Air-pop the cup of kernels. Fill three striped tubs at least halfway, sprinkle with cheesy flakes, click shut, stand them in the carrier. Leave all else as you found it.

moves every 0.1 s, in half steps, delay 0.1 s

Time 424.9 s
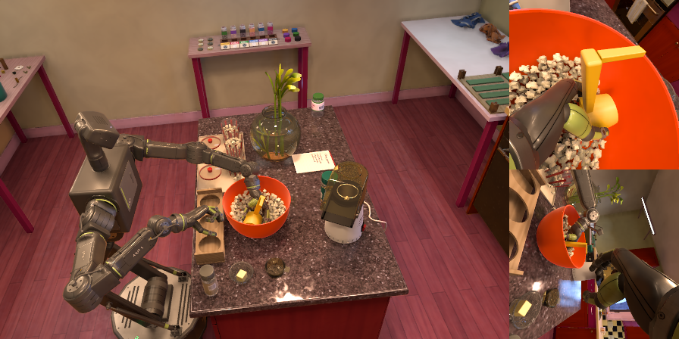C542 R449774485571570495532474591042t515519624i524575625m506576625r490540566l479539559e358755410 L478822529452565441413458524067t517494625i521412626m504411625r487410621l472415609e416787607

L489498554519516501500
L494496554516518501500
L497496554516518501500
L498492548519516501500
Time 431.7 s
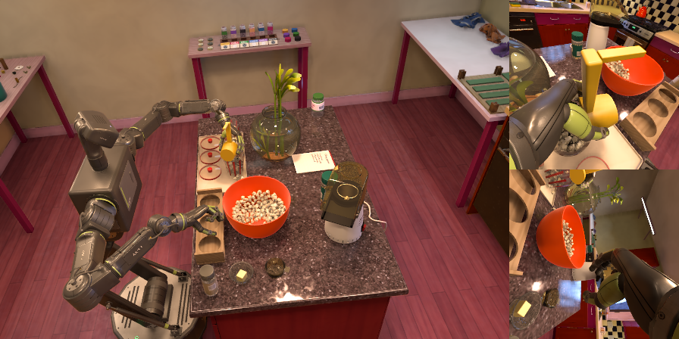C542 R449774486571570495532475591042t515519624i524575625m506576625r490540566l479539559e358755410 L454792615473568432405492529067t517494625i521412626m504411625r487410621l472415609e370770671

L501496516464500509500e505518496
L501496516464500509500
L501496516465500508500
L501492516464500506500e509532491
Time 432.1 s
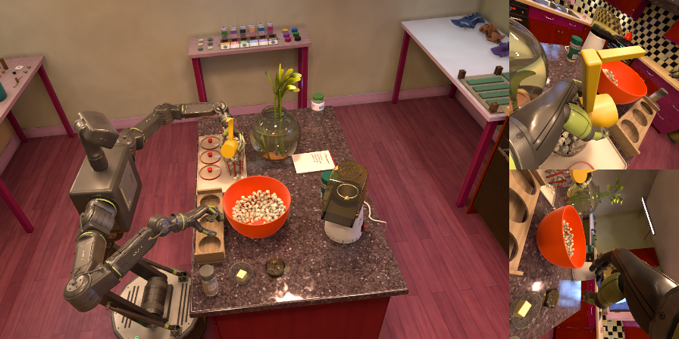C542 R449774486571570495532475591042t515519624i524575625m506576625r490540566l479539559e358755411 L455791618469546416405494531067t517494625i521412626m504411625r487410621l472415609e371773670

L501490516463500508500e511540488
L500490517464500509500e511538488
L500488514468500507500e511536488
L500488510477500506500e508530489
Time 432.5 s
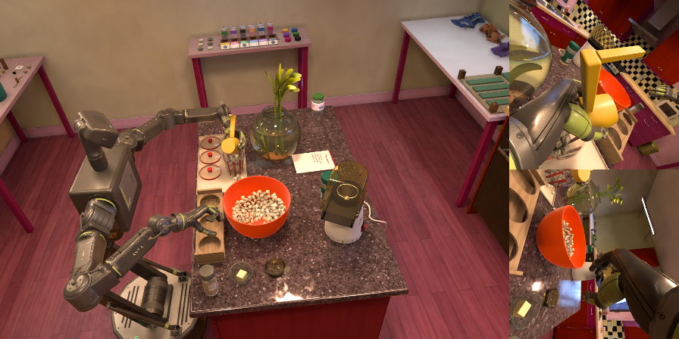C542 R449774486571570495532475591042t515519624i524575625m506576625r490540566l479539559e358755411 L455788621467519407406497533067t517494625i521412626m504411625r487410621l472415609e373781668

L499490504485500504500
L499494502492500501500
hold
hold
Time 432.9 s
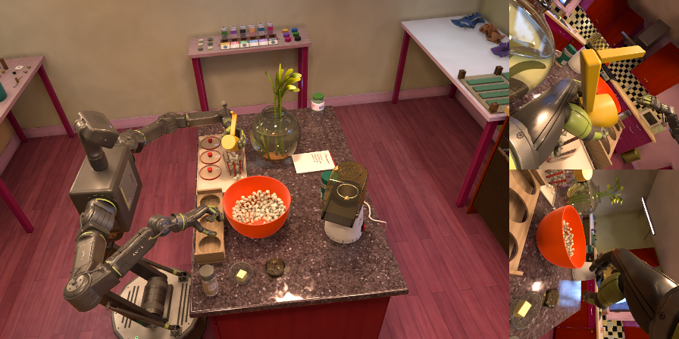C542 R449774486571570495532475591042t515519624i524575625m506576625r490540566l479539559e358755411 L456786623467506406406498533067t517494625i521412626m504411625r487410621l472415609e374785666

hold
hold
hold
hold
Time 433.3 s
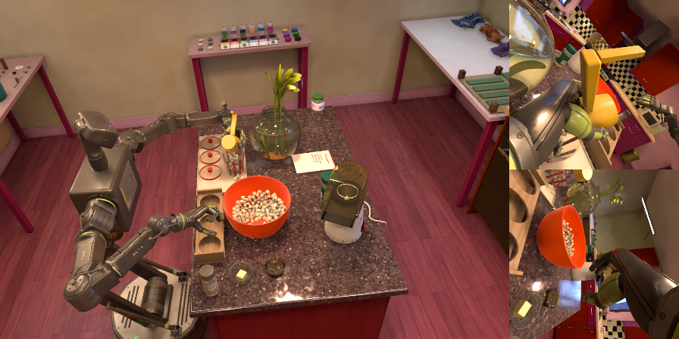C542 R449774486571570495532475591042t515519624i524575625m506576625r490540566l479539559e358755411 L456786623467506406406498533067t517494625i521412626m504411625r487410621l472415609e374785666

hold
hold
hold
hold
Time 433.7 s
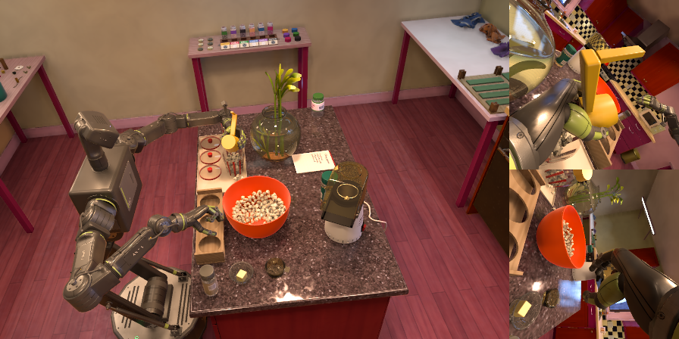C542 R449774486571570495532475591042t515519624i524575625m506576625r490540566l479539559e358755411 L456786623467506406406498533067t517494625i521412626m504411625r487410621l472415609e374785666

hold
hold
hold
L498496496508500499500
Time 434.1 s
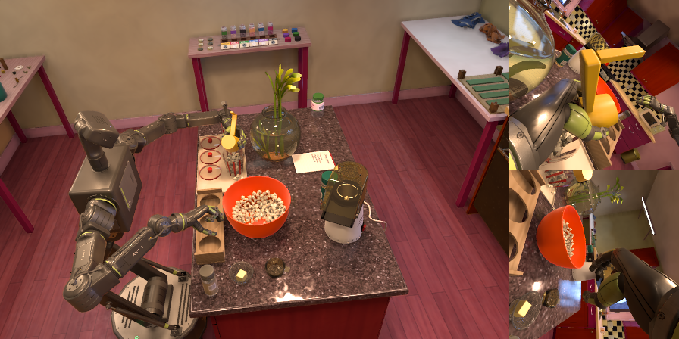C542 R449774486571570495532475591042t515519624i524575625m506576625r490540566l479539559e358755411 L456786623467506406406498533067t517494625i521412626m504411625r487410621l472415609e374785666

L497494493519500497500e500498500
L494490491528500495500e499500502
L495492489533500491500
L496490488536500491500
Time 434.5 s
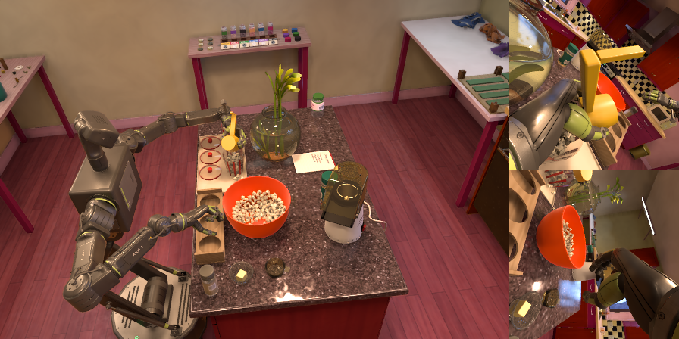C542 R449774486571570495532475591042t515519624i524575625m506576625r490540566l479539559e358755411 L456786622467518407406496533067t517494625i521412626m504411625r487410621l472415609e374784667

L496490488537500492500
L496492488539500490500
L496492488539500490500
L496490485537500492500
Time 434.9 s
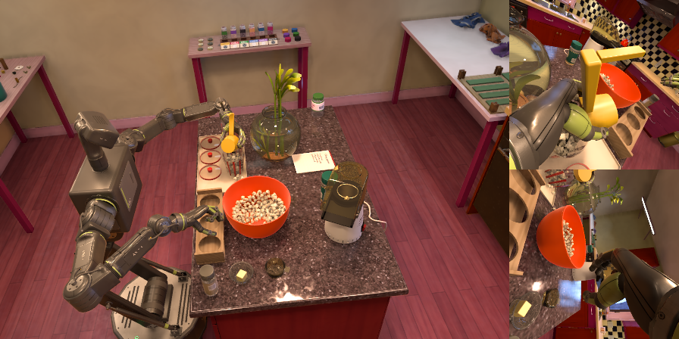C542 R449774486571570495532475591042t515519624i524575625m506576625r490540566l479539559e358755411 L455786620469545416405494531067t517494625i521412626m504411625r487410621l472415609e373779668

L496490485537500492500
L496492485536500491500
L496492485536500491500
L495492482536500491500
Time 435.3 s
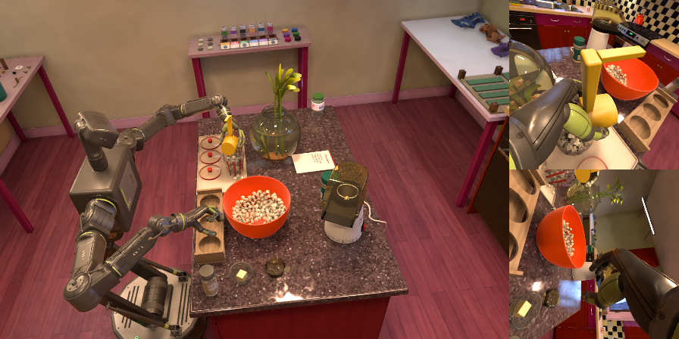C542 R449774486571570495532475591042t515519624i524575625m506576625r490540566l479539559e358755411 L455786617473569432405492529067t517494625i521412626m504411625r487410621l472415609e374775669

L498490474535500492500
L510486451525500496500
L523482426514500498500
L531478407507502497500
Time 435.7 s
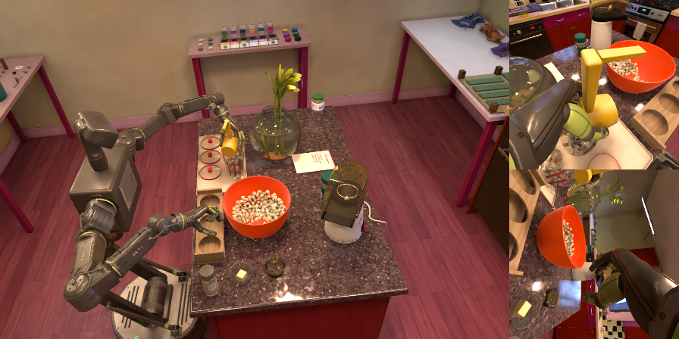C542 R449774486571570494532475591042t515519624i524575625m506576625r490540566l479539559e358755411 L456785612477584451404490527067t517494625i521412626m504411625r487410621l472415609e378772667

L531476400e564486457
L532476398503500500500
L532478398
L531488397500496500500
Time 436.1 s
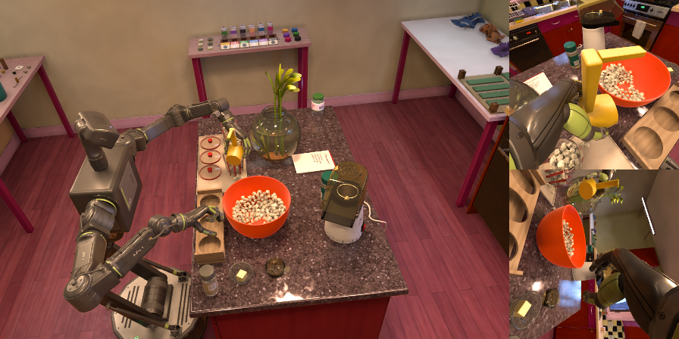C542 R449774485571570495532475591042t515519624i524575625m506576625r490540566l479539559e358755411 L463780591478586455404490527067t517494625i521412626m504411625r487410621l472415609e392769657

L530496399497494500500
L528502400496492502500
L530504399495492504500
L530504399496492502500e544490431
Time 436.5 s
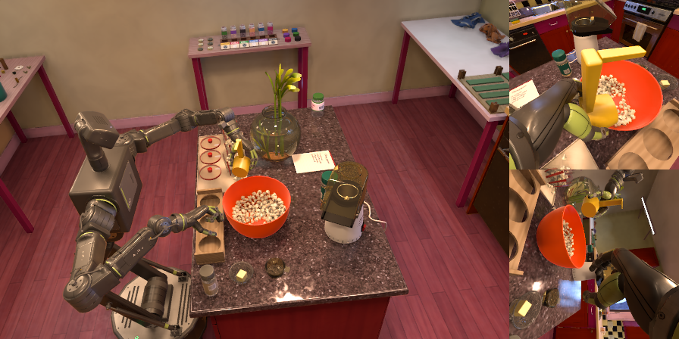C542 R449774485571570495532475591042t515519624i524575625m506576625r490540566l479539559e358755411 L470779568478586453404488524067t517494625i521412626m504411625r487410621l472415609e405768644

L530504399494492501500e542486427
L527504399494492501500
L528506400496492502500
L528504400496492502500
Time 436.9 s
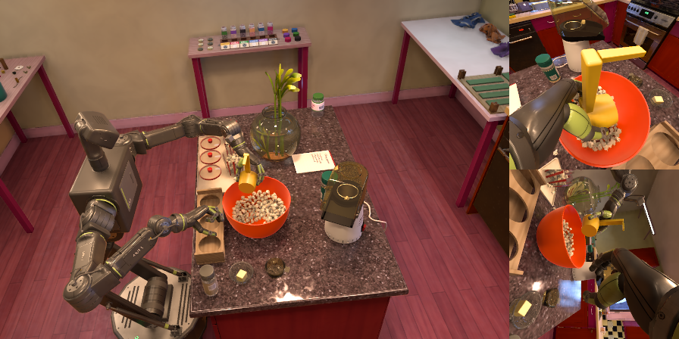C542 R449774485571570495532475591042t515519624i524575625m506576625r490540566l479539559e358755410 L477781546479583449403487519067t517494625i521412626m504411625r487410621l472415609e414766628

Re502496501 L528510405495494504500e523486411
L521532424494496505500e515500430
L513556450493500510500
L506584475491502516500
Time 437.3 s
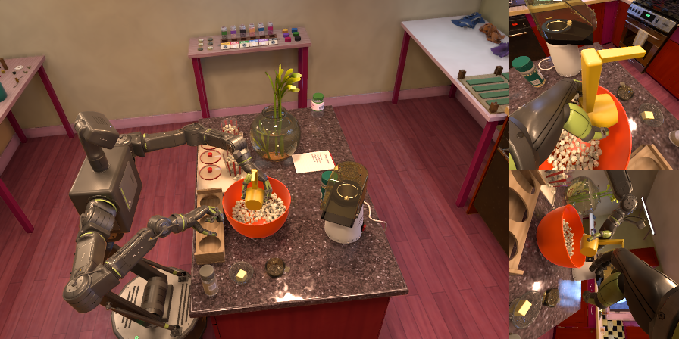C542 R449774485571570495532474591042t515519624i524575625m506576625r490540566l479539559e357755411 L484785525478581446402484515067t517494625i521412626m504411625r487410621l472415609e419764609

L500592490489504516500
L497560498
L496518502
L496498502500500500500
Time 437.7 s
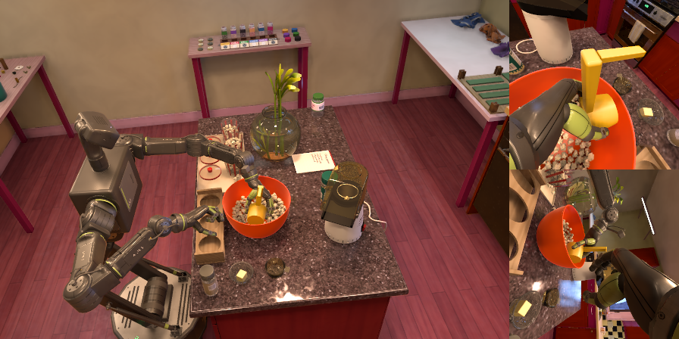C542 R449774485571570495532475591042t515519624i524575625m506576625r490540566l479539559e358755411 L484801520469575441405475519067t517494625i521412626m504411625r487410621l472415609e419774604

hold
hold
L498496503
hold
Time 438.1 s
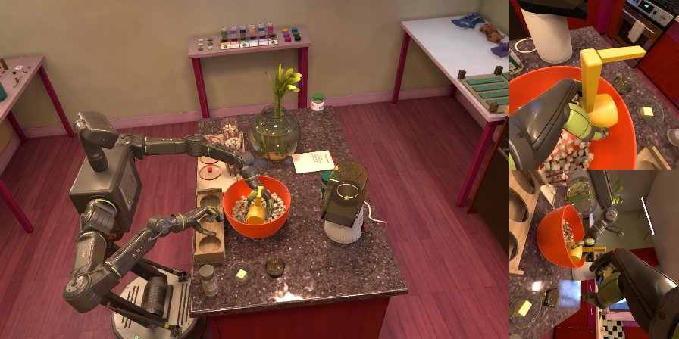C542 R449774485571570495532474591042t515519624i524575625m506576625r490540566l479539559e357755411 L484801520469575441405475519067t517494625i521412626m504411625r487410621l472415609e419774604

L498512503499502502500
L497542505495504507500
L496560509491504509500
L498558513491504509500
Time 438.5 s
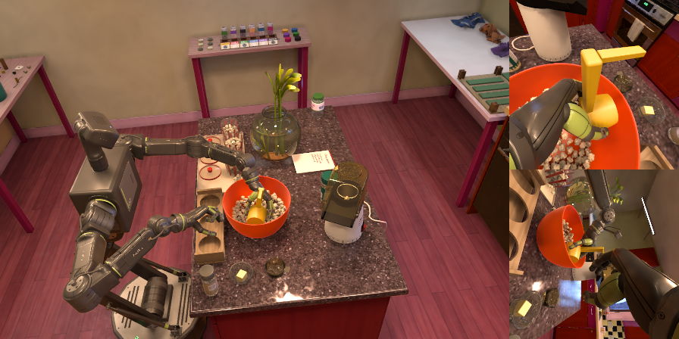C542 R449774485571570495532474591042t515519624i524575625m506576625r490540566l479539559e358755411 L484806521466573441406473520067t517494625i521412626m504411625r487410621l472415609e419777604

L499552519493504507500
L496550524495502507500
L495544531500502503500e495516511
L496534537506502499500
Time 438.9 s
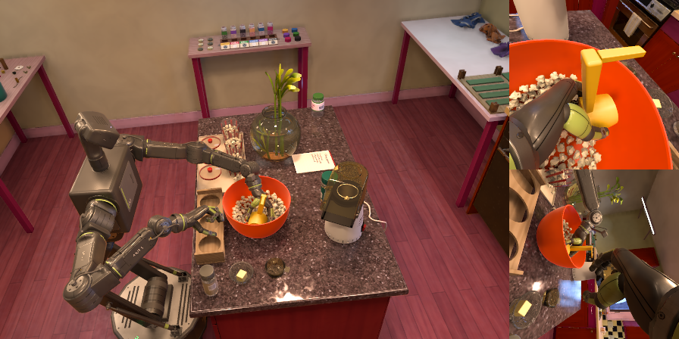C542 R449774485571570495532474591042t515519624i524575625m506576625r490540566l479539559e358755411 L484818524460568438408469524067t517494625i521412626m504411625r487410621l472415609e417785604

L496522544513504495500
L494510550520508492500
L497502554521512495500
L497502554520514499500
